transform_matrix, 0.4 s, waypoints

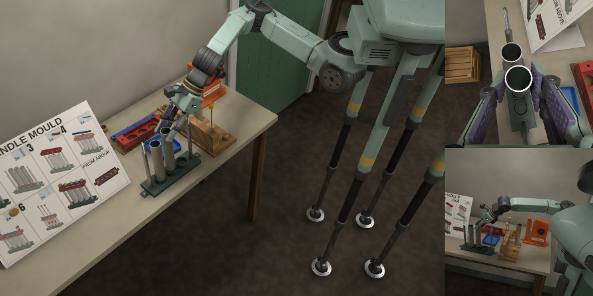R 754 225 193, 47 42 -78, 66 -75 0, 32. Base. Camera 525 1042 1003, 5 -69 -73, -100 -8 1
matrix: 0.584 0.661 0.471 0.754 0.511 -0.750 0.419 0.225 0.630 -0.004 -0.776 0.193; gripper: 0.032
base: 0.000 0.000 0.000

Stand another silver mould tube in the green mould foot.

matrix: 0.585 0.661 0.470 0.754 0.506 -0.751 0.425 0.225 0.634 -0.011 -0.773 0.185; gripper: 0.024
